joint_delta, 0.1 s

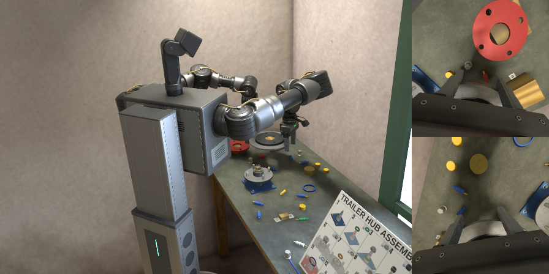R joints 99 29 -115 91 -71 7 63, 561 -255 120, 0 -2 -100, -100 1 0, 70. L joints 96 -14 -112 58 -74 17 73, 562 -45 120, 0 2 -100, 100 0 0, 70. Torso joints 744. Base. Camera -1008 -843 971, 75 51 -43, 53 -85 -9

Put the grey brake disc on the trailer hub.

R503498509511505506506499 L504501514513508492516499 B495500500
